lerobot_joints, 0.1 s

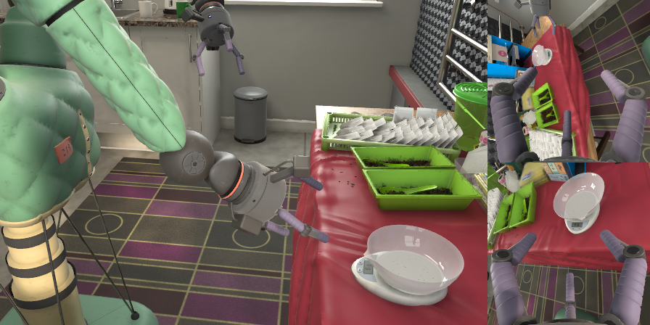R joints 19 39 34 73 121 24 12, 718 -232 135, 75 32 -57, 41 -91 3, 102. L joints 16 7 32 103 54 40 25, 508 137 294, 31 -70 -64, -93 -11 -34, 102. Torso joints 262. Camera 685 -824 532, -12 89 -45, 99 14 0
{"right_j1.pos": 19.3, "right_j2.pos": 39.1, "right_j3.pos": 34.4, "right_j4.pos": 73.0, "right_j5.pos": 121.1, "right_j6.pos": 23.9, "right_j7.pos": 11.8, "right_grip.pos": 100, "left_j1.pos": 16.0, "left_j2.pos": 7.3, "left_j3.pos": 32.0, "left_j4.pos": 102.6, "left_j5.pos": 53.6, "left_j6.pos": 39.5, "left_j7.pos": 25.1, "left_grip.pos": 100, "t1.pos": 261.8}

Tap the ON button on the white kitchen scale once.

{"done": true}
